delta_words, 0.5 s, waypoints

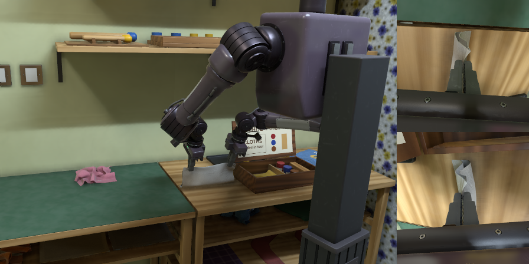R 157 562 1532, -21 95 23, 35 30 -89, 2. L -11 562 1463, -9 95 31, -36 -32 88, 2. Base. Camera 662, 1 27 96, 100 -4 0

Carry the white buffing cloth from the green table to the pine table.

R right 27 down 60 near 66 tipaway 10 tipleft 5 close 2 L right 28 down 60 near 66 tipaway 10 tipleft 4 open 3 B500500500
